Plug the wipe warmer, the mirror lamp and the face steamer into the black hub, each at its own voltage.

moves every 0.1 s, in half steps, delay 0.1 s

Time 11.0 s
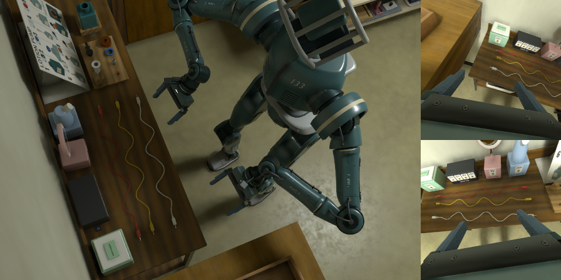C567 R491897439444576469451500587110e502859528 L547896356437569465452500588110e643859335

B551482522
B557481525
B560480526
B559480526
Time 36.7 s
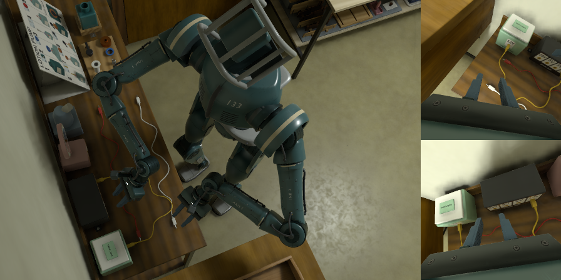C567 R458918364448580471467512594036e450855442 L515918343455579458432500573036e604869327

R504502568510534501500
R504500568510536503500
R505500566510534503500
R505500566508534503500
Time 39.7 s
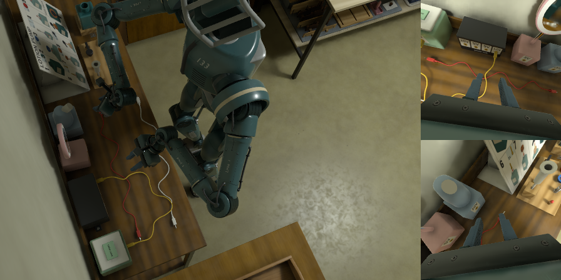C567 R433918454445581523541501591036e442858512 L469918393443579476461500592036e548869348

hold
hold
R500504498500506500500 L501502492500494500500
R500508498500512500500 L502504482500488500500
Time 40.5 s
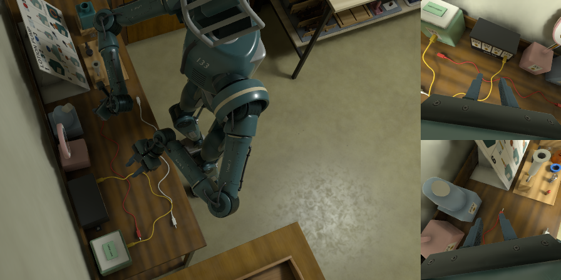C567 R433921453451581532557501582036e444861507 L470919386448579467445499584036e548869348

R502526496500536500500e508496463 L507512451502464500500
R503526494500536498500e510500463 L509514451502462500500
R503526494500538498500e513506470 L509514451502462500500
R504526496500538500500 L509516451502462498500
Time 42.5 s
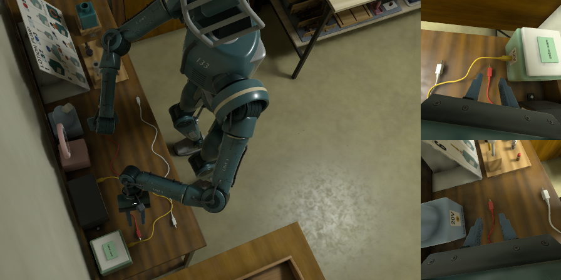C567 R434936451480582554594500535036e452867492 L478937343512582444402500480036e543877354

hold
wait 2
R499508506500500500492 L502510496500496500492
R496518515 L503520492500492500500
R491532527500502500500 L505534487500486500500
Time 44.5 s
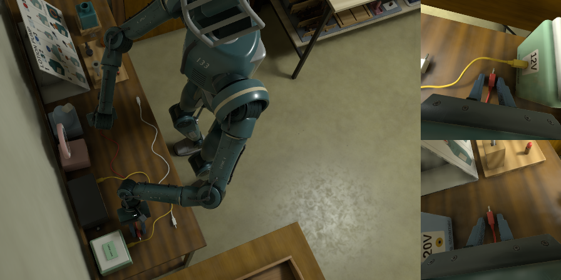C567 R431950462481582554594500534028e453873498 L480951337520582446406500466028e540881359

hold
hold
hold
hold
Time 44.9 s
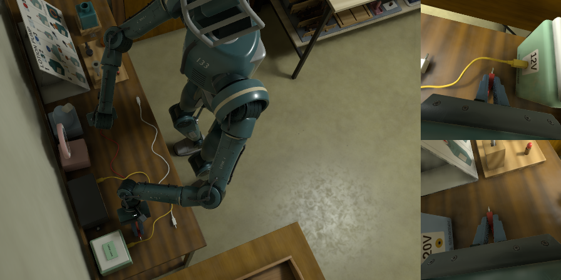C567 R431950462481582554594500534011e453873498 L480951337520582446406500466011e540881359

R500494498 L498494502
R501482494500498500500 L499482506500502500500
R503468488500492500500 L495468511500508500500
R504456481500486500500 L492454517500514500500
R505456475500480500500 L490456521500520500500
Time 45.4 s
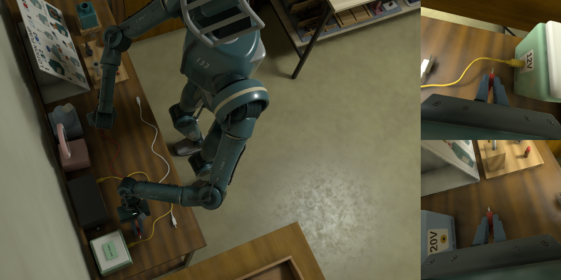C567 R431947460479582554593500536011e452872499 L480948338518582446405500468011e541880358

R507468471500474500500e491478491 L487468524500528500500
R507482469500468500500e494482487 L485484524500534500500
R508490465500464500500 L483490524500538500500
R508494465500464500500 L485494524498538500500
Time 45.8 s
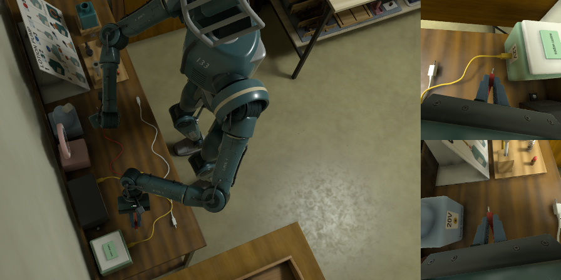C567 R432940455470582549585500553011e450868497 L477941343507582443401500487011e543877355

R508496467500464500500 L485496526500538500500
R508496467500462500500 L483496528500538500500
R508498465500462500500 L483498526500538500500
R508498463500462500500 L483498528500538500500
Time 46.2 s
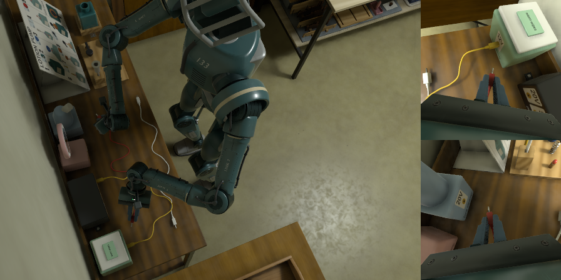C567 R434938447457582539567500574011e450866495 L473940348491582443401500516011e546876353

R508500463500462500500 L485500528500538500500
R510500465498464498500 L485500528500538502500
R510500463498462498500 L485500528500538502500
R510500463500462500500 L483500528500536500500
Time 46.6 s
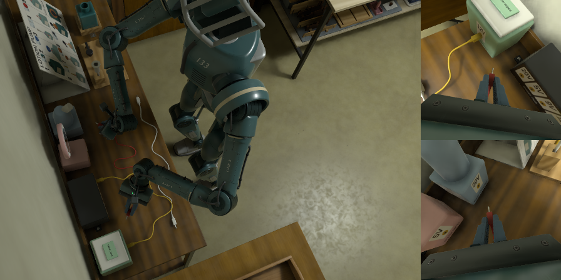C567 R436938439448582525544500590011e450864493 L470940354475582448410500543011e549874351

R510500463500462500500 L483500530500538500500
R510502465500462500500 L485502530498538500500
R512502464500464500500e497486490 L487502530498538500500
R512504464500464500500 L485504530500536500500
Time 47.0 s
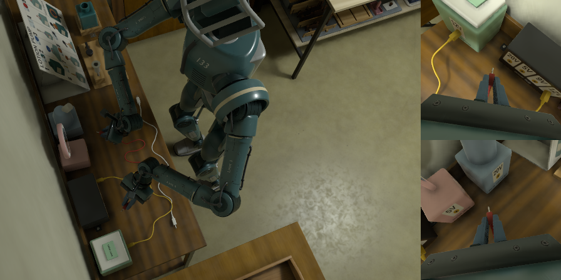C567 R438938431443582510517500599011e450863491 L467940360462582457425500566011e550872350

R512504462500462500500 L485506528500538500500
R512506464500464500500 L485506528500538500500
R512506466500464500500 L485506528500536500500
R504506467498468500500 L480506520500530500500
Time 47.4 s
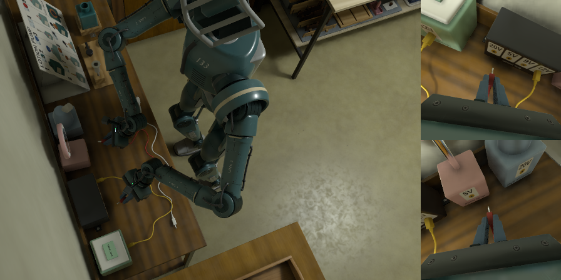C567 R440939424442582495490499599011e450861489 L463941366452582469446500584011e551870349

R495508470498474498500 L473508509500520500500
R481508474500482498500 L468508500500512500500
R472506481500492500500 L469506493
R475504489 L477502491
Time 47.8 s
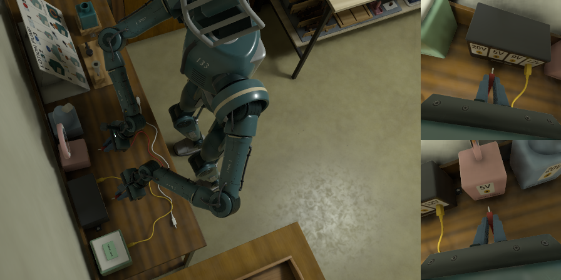C567 R439941417445582483470500596011e450860489 L458943369448582477461500592011e549870349

R483504494 L489500495
R492502497 L498500496
hold
hold
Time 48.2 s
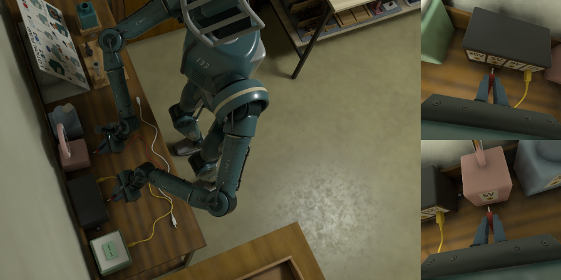C567 R435942416445582482470500595011e450860488 L455943367447582477461500592011e547870349

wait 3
L496500500
L494502499
L490502499
L488504497
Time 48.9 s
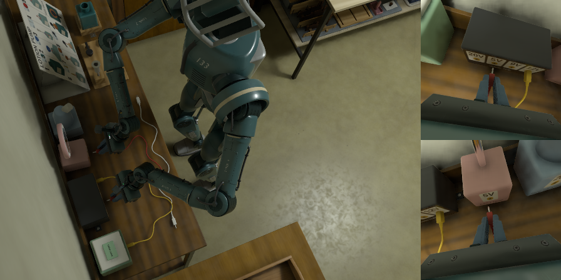C567 R435942416445582482470500595011e450860488 L454943367447582477461500592011e546871349

L486502498
L488502497
L487500495
L487500493
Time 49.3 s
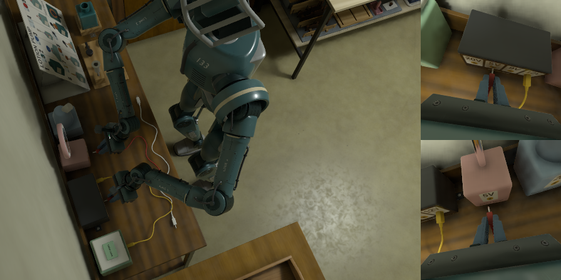C567 R435942416445582482470500595011e450860488 L452944367447582477461500592011e544871350

L483498492500500502500
L477498491
L477498491
L475496489498500504500
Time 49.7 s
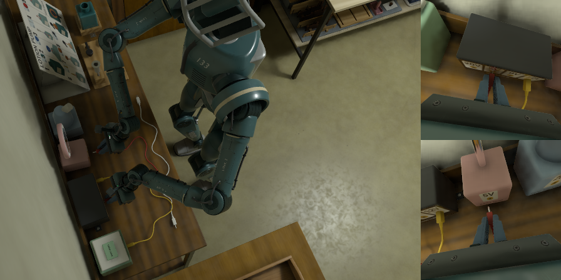C567 R435941416445582482470500595011e450860488 L449944366447582477461500592011e543871351

L472496487
L472496487497500506500
L472496487497500508500
L470496487
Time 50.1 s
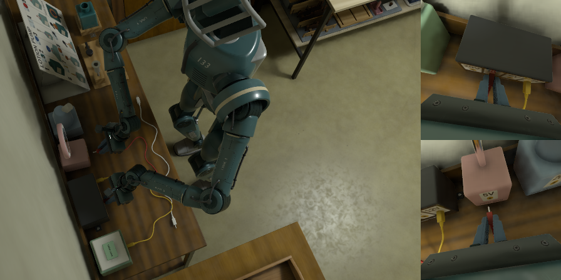C567 R436941416445581482470500595011e450860488 L448944365448582478461500592011e541871351

L470496487497500510500
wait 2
L475496489
L479498490497502508500
L487498495499502506500
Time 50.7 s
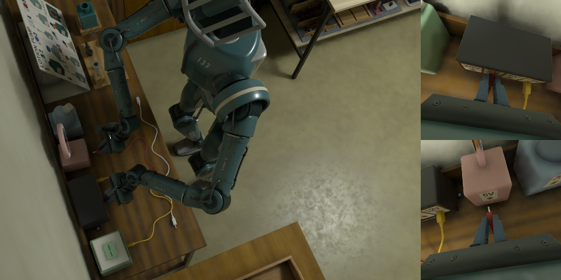C567 R436941416445581482470500595011e450860488 L448944365448582477461500592011e541871351

L494500499498502502500
L500500502
L502502504500500500500
L504502504
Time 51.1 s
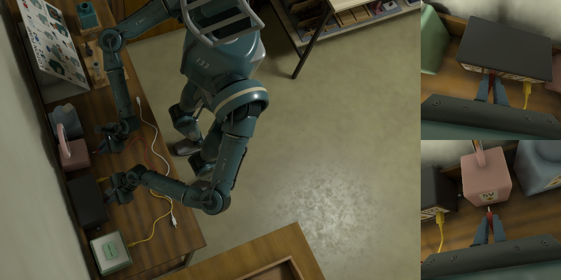C567 R435942416445582482470500595011e450860488 L448944365447582477461501592011e542871351

hold
hold
L500500500500500500500
hold
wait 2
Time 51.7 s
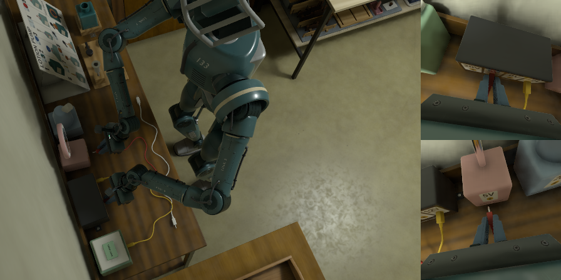C567 R435942416445582482470500595011e450860488 L448944365447582477461500592011e542871351

L502500500500500500516
L504500502
L504500502
hold
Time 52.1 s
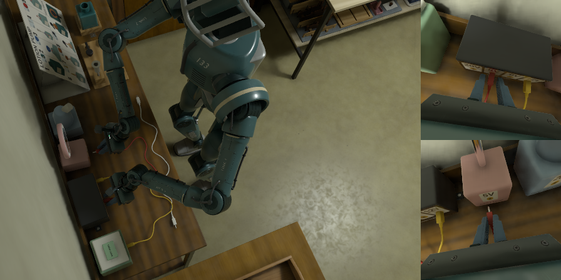C567 R435942416445582482470500595011e450860488 L449944365447582477461500592027e542871351

hold
L498498500
L498488500
L502468502
L509452505502502498473
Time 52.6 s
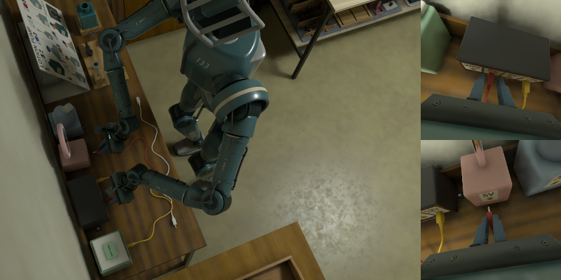C567 R435942416445582482470500595011e450860488 L449942365447582477461500592027e542871350

L520446518506504497500
L520452532510506499500
L510466551518508496500
L485478566524512495500
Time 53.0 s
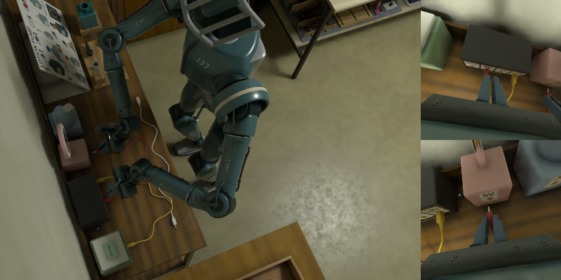C567 R435941416445582482470500595011e450860488 L452932371447583483464496593002e546866347

L452484572526514495500
L426488573526514495500
L414490574528514495500
L416492572528514495500
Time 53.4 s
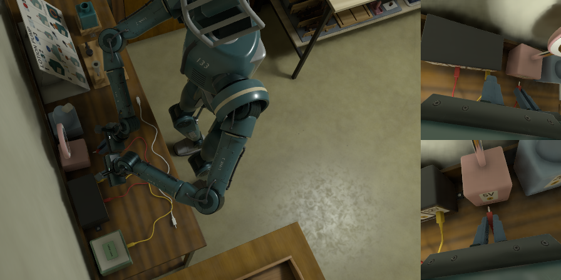C567 R435942416445582482470500595011e450860488 L441928386450587504472479594000e537866350

L415492570526514495500
L423500563524512495500
L436510554520510496500
L458524537512506499500
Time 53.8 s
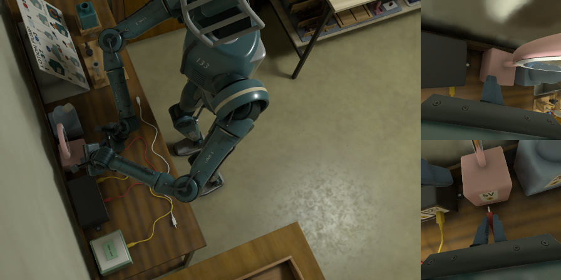C567 R435942416445582482470500595011e450860488 L424928400455586525479463590000e520868359

L478530521506504499500
L493532507
L500528502
L504522502
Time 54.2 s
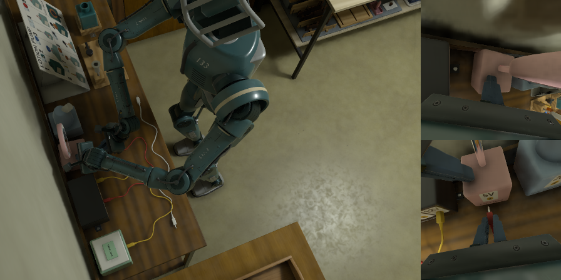C567 R435941416445582482470500595011e450860488 L420933404456585530482459589000e514871366

L496502500500500500510
L496500500500500500505
hold
hold
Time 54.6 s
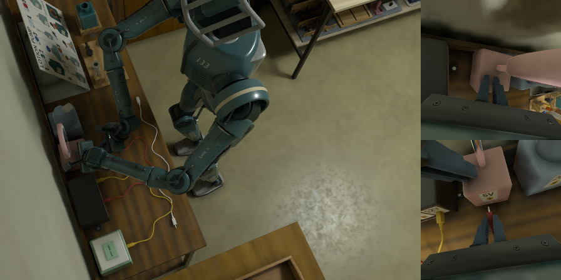C567 R435941416445582482470500595011e450860488 L419933404456585530482459589004e513871366

hold
L500504500
hold
L502508500
L504512500
L504516502
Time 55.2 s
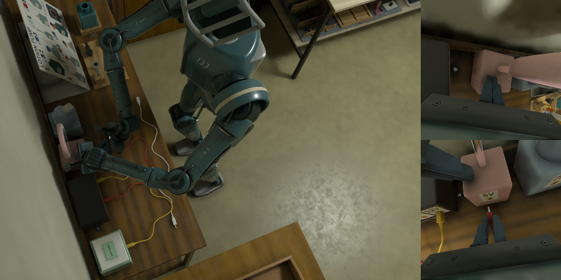C567 R435941416445582482470500595011e450860488 L419933404456585530482459589000e514871366

L506520501
L506522501
L506524501
hold
hold
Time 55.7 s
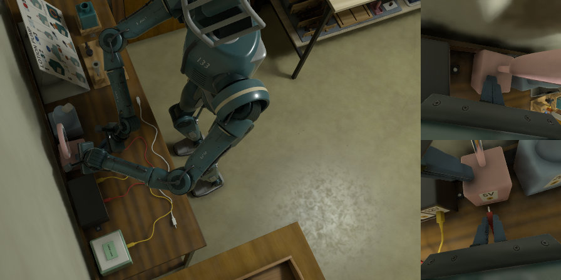C567 R436941416445581482470500595011e450860488 L419933404454584530482459589000e514871366

hold
R496500500
R490500501 L506526501
R484500502500502500500
R480502500 L506528501
R480502500 L506530501
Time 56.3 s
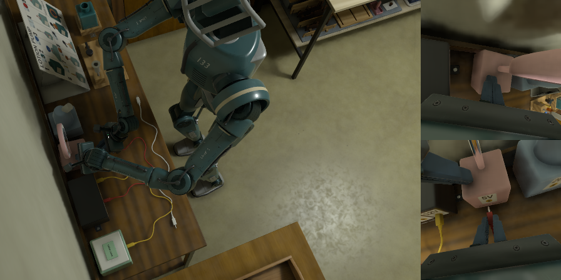C567 R434941416445581483470500596011e450860489 L419933404454584530483459589000e514871366

R482502498 L506532503
R484502498 L508532503
R483502496 L510532503
R481500496500502500500
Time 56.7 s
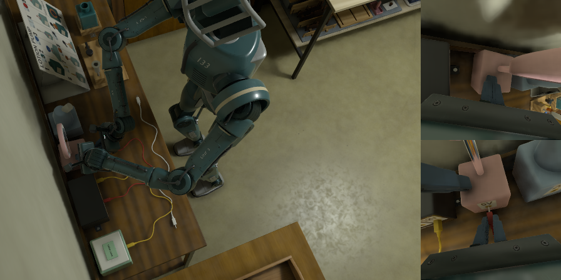C567 R430941416445581483471500596011e450860489 L419933404454584530483458589000e514871366

R477498495 L513532505
R471498495 L515532504
R469496495498500504500
R465496496499500506500
